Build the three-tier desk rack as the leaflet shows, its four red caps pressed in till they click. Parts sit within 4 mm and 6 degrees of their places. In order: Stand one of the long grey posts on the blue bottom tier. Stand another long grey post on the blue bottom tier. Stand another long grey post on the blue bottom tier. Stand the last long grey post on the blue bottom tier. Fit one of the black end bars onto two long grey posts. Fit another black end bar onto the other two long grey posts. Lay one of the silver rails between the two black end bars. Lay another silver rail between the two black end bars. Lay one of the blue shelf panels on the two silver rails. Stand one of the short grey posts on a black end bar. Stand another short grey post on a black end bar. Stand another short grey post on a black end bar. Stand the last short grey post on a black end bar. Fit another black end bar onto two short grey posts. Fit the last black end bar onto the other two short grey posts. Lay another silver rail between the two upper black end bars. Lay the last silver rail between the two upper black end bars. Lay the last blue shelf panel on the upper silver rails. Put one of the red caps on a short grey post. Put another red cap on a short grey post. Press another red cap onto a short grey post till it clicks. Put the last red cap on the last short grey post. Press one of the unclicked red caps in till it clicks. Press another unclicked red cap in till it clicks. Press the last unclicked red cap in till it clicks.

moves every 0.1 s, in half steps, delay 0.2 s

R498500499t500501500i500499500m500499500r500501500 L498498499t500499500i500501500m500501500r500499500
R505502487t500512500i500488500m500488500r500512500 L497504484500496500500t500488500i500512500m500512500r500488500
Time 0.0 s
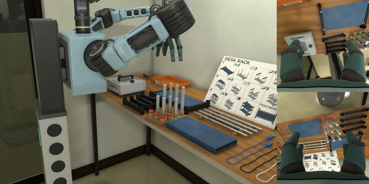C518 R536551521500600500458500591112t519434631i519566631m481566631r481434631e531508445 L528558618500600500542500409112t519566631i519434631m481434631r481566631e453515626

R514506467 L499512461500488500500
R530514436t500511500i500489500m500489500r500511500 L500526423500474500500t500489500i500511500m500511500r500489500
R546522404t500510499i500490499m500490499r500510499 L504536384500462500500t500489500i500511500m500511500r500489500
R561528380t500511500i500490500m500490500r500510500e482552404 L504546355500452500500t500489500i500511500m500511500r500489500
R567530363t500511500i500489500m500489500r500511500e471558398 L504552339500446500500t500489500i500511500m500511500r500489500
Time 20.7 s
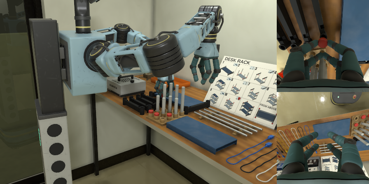C518 R563562470500600500458500591022t519481631i519519631m481519631r481481631e519531412 L539610571498600499589502545018t519516630i519483630m481495627r481505627e478534612

L487374421500516500500
L483410385500524500500
L478458356501530498500e538472420
L478494345501532498500
L477536349501530498500
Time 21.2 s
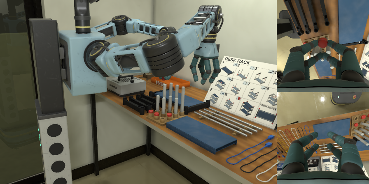C518 R563562470500600500458500591022t519481631i519519631m481519631r481481631e519531412 L538584560499600499593502538018t519517630i519483630m481495627r481505627e479523607

L479570360501528498500
L480602375498526499500
L482620391498522499500
L486630412498518499500
L487628431499514497500
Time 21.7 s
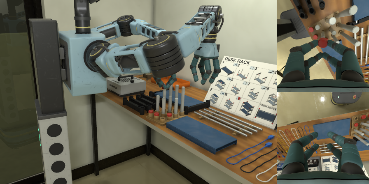C518 R563562470500600500458500591022t519481631i519519631m481519631r481481631e519531412 L535591531499600501598501519018t519517630i519483630m481495627r481505627e488524590

L490610452499510497500
L491584467499508497500
L494552481
hold
hold
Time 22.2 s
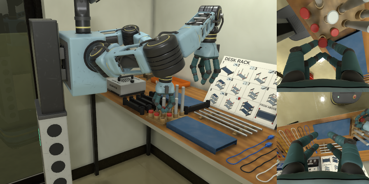C518 R563562470500600500458500591022t519481631i519519631m481519631r481481631e519531412 L533613517499600501600501509018t519517630i519483630m481495627r481505627e493536578

hold
hold
L497500501
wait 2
L497502501
L497506503499500502500
L497510503
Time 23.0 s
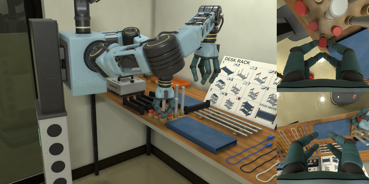C518 R563562470500600500458500591022t519481631i519519631m481519631r481481631e519531412 L533617516500600500600500508018t519517630i519483630m481495627r481505627e493538577

L499514504499500504500
L499514504
L497516501
L497514501
L497514501
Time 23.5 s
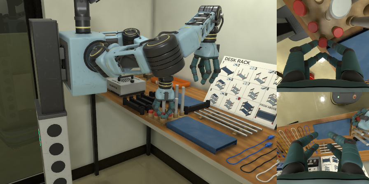C518 R563562470500600500458500591022t519481631i519519631m481519631r481481631e519531412 L533619516498600500600502508018t519517630i519483630m481495627r481505627e493539577

L497514501
L497514501
L497512501
L497508501
hold
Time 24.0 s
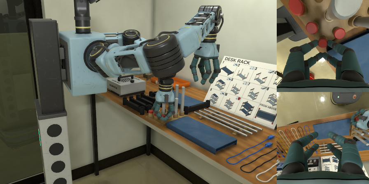C518 R563562470500600500458500591022t519481631i519519631m481519631r481481631e519531412 L533622516498600500600502508018t519517630i519483630m481495627r481505627e493541576

L497498501
hold
hold
hold
hold
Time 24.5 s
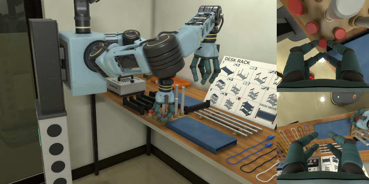C518 R563562470500600500458500591022t519481631i519519631m481519631r481481631e519531412 L533622516498600500600502508018t519517630i519483630m481495627r481505627e493541576

hold
Rt500498500i500502500m500502500r500498500 L497498501t500486495i500523489m500514492r500486492
L497496501t500499499i500502499m500501499r500499499
Rt500498500 L497494501t500502500i500498500m500498500r500502500
R497500503 L497490501t500504500i500496500m500496500r500504500
R490508516500506500500i500501500m500501500r500499500 L497472503t500507500i500493500m500489501r500511501
R481518534500514500500 L495448507t500508501i500493501m500487503r500514503
R469534561500528500500 L493412525t500504500i500496500m500487503r500514503
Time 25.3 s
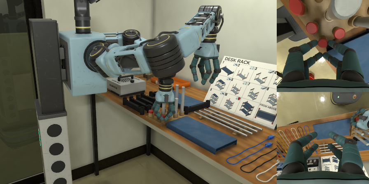C518 R563562470500600500458500591026t519479631i519521631m481521631r481479631e519531412 L533621516498600500600502508025t519520630i519479631m481492627r481508627e493541576

R458548587500538500500 L489380547t500501501m500491503r500510503
R449558605500546500500 L482362572m500494502
R445564614500550500500e538474548 L476360594m500496501r500504501
R446562612500548500500 L471372615
R450558601503544499500 L466388632
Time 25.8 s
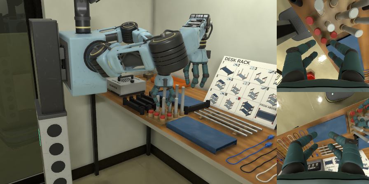C518 R557570484500600499478501597027t519479631i519522631m481522631r481478631e523530416 L531602523499600499600501508035t519525631i519475631m481477631r481523631e491531584

R460546581503536499500 L463416648
R469534561503526499500 L460440660502500501500
R480520537502516501500 L458464668
L457476674
L457484676502500501500
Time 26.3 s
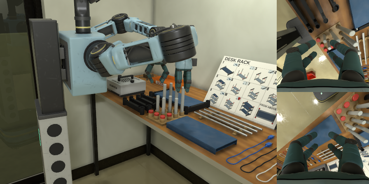C518 R549580501500600499503501600027t519479631i519522631m481522631r481478631e530526426 L525584550499600499600501508034t519525631i519475631m481475631r481525631e478521607

L457486676e388512591
L457488676
L457488676
L457488676502500501500
L457488674
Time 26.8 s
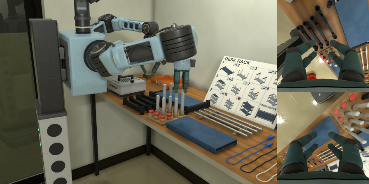C518 R548581503500600500506500600027t519479631i519522631m481522631r481478631e531525428 L517580584500600499600500508034t519525631i519475631m481475631r481525631e457523627

L458488668
L459490658
L465492630e444514513
L474494599
L484496560
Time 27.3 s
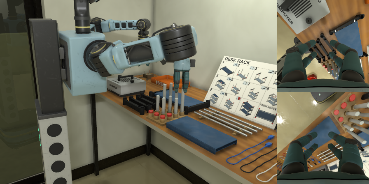C518 R548581503500600500506500600027t519479631i519522631m481522631r481478631e531525428 L510578616500600499600500508034t519525631i519475631m481475631r481525631e437528636

L491498531
L496500511503500499500
hold
hold
hold
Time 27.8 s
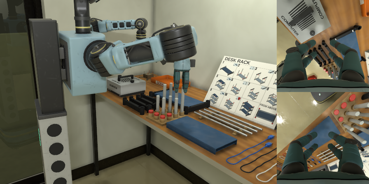C518 R548581503500600500506500600027t519479631i519522631m481522631r481478631e531525428 L507578626500600500600500508034t519525631i519475631m481475631r481525631e431530637

hold
L499498497
R500500496 L500498496
hold
hold
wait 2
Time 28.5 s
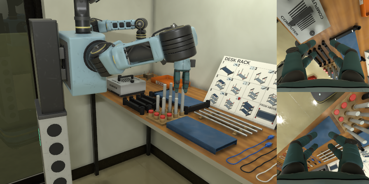C518 R548581502500600500506500600027t519479631i519522631m481522631r481478631e531526428 L507578626500600500600500508034t519525631i519475631m481475631r481525631e431530637

R498500499 B501500501
B508504507
B520511517
B533519528
B542523535
B544524536
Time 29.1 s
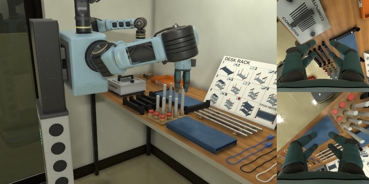C518 R550581506500600501504499600027t519479631i519522631m481522631r481478631e535526433 L506577629500600501599499510034t519525631i519475631m481475631r481525631e431530640

B539521532
B528516524
B514508513
hold
hold
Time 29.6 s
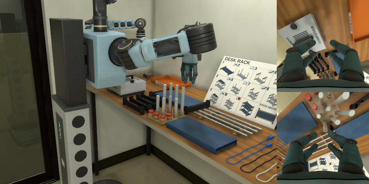C518 R563582541500600499492501600027t519479631i519522631m481522631r481478631e555526463 L506578658500600500598500521034t519525631i519475631m481475631r481525631e429530657

hold
hold
hold
hold
hold
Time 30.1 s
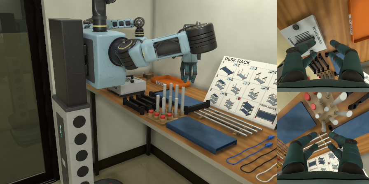C518 R563581541500600500491500600027t519479631i519522631m481522631r481478631e556526465 L505577658500600500598500522034t519525631i519475631m481475631r481525631e429530658

hold
hold
hold
hold
hold
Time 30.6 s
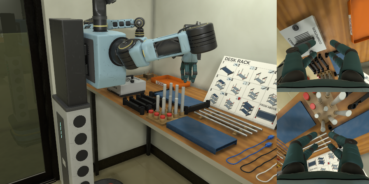C518 R563581541500600500491500600027t519479631i519522631m481522631r481478631e556526465 L505577658500600500598500522034t519525631i519475631m481475631r481525631e428530658

hold
hold
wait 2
R498516499
R498534499
R499550497
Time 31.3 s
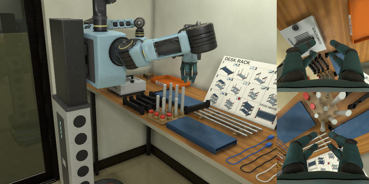C518 R563582541500600500491500600027t519479631i519522631m481522631r481478631e556526465 L505578658500600500598500522034t519525631i519475631m481475631r481525631e429530658

R499558497
R499554497
R496548499
R496532499
hold
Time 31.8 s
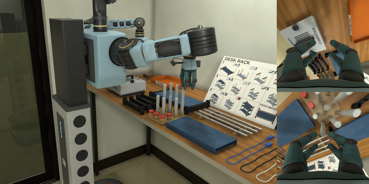C518 R563591541500600500491500600027t519479631i519522631m481522631r481478631e557529465 L505578658500600500598500522034t519525631i519475631m481475631r481525631e429530658

hold
R499500497
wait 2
Rt500505500i500495500m500495500r500505500
hold
Rt500505500i500495500m500495500r500505500
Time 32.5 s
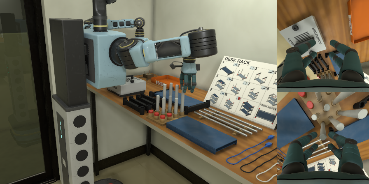C518 R563594541500600500491500600027t519479631i519522631m481522631r481478631e558530465 L505578658500600500598500522034t519525631i519475631m481475631r481525631e429530658

Rt500505500i500495500m500495500r500505500
Rt500504498i500494498m500494498r500506498
Rt500512495i500481492m500481492r500519492
Rt500518491i500473486m500474486r500526486
Rm500478488r500522488
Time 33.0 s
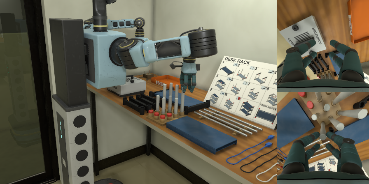C518 R563594541500600500491500600014t519485631i519515631m481515631r481485631e558530465 L505578658500600500598500522034t519525631i519475631m481475631r481525631e429530658

R498486499t500516493m500484492r500516492
R498464499i500476488m500485492r500515492
R510446514i500477488
R526438539t500514494m500486492r500514492e507466539
R537450556i500478489m500487493r500513493
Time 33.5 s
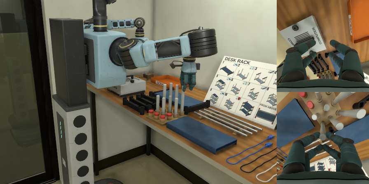C518 R563593541500600500491500600010t519487630i519513630m481505627r481495627e558530465 L505578658500600500598500522034t519525631i519475631m481475631r481525631e429530658

R539474561t500513495i500479490
R531492550m500488494r500512494
hold
R509502512
R501500503t500512495i500481491m500490494r500511494
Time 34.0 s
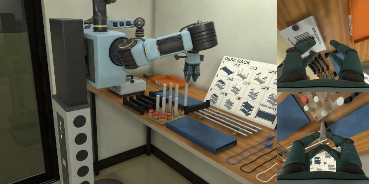C518 R569585550499600499491501600010t519487630i519513630m481505627r481495627e560525475 L505578658500600500598500522034t519525631i519475631m481475631r481525631e429530658

Rt500511496i500482492m500490495r500510495
Rm500491496r500509496
hold
Rt500511496i500483493
Rt500510496i500484493m500492496r500508496
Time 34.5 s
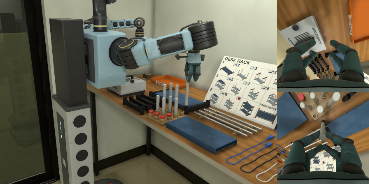C518 R570585552500600500491500600010t519487630i519513630m481506628r481494628e560525476 L505578658500600500598500522034t519525631i519475631m481475631r481525631e428530658

R499502497t500509497i500485494m500493497r500507497
R498506499m500494497r500506497
R500510500t500508497i500486494m500495497r500505497
R499514502t500507497i500487495m500496498r500504498
R500514500i500488495
